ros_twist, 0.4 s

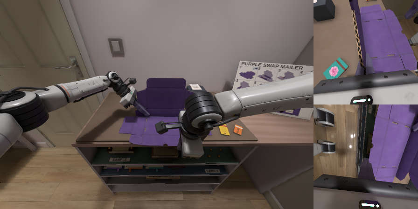R 401 -87 50, 28 0 -96, 96 -1 28, 0. L 617 72 36, -1 -61 -79, -100 1 1, 3. Base. Camera 157 2 435, 81 2 -59, 3 -100 0

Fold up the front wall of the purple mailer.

right_twist: {linear: {x: 0.020, y: -0.004, z: -0.036}, angular: {x: 0.00, y: -0.10, z: 0.04}}
right_gripper: {position: 0.000}
left_twist: {linear: {x: -0.001, y: 0.004, z: -0.004}, angular: {x: -0.18, y: 0.01, z: 0.01}}
left_gripper: {position: 0.000}
cmd_vel: {linear: {x: 0.000, y: 0.000}, angular: {z: 0.000}}
